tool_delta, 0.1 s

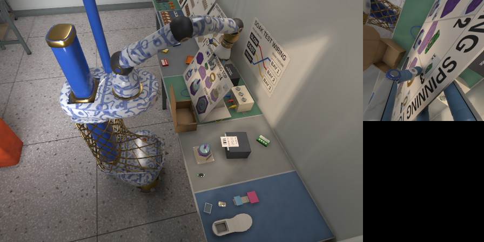R 215 785 968, -26 97 -6, 94 26 23, 0, tips 0 -12 144, 5 1 146, -4 0 146. Base. Camera 1808, 3 80 60, 100 -4 0

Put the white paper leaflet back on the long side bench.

R500511498498501501536t500524484i466484468m534483467
